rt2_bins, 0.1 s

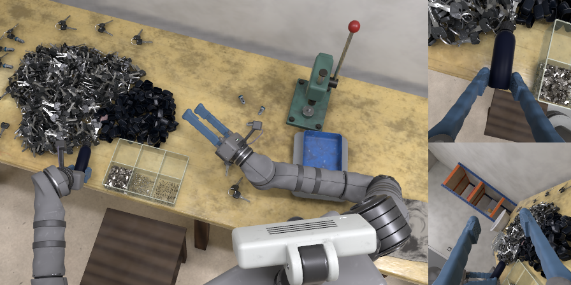R 577 -106 962, 94 32 15, 33 -63 -71, 68. L 645 248 806, 39 -30 -87, -62 -78 -1, 34. Camera -55 242 2303, 36 -24 -90, -50 -86 3

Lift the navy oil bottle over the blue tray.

0 128 128 128 128 128 128 115 128 123 146 126 127 125 205
